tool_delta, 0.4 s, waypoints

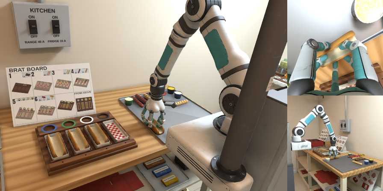R 109 651 1001, 0 100 0, -84 0 -54, 53, tips 0 -35 147, 29 -10 146, 20 28 146, -20 28 146, -29 -10 146. Base. Camera 688, 4 44 90, 100 -9 0

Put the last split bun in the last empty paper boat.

R500501485500500502485t500504498i501500501m498497499r502497499l500500501 B500500500
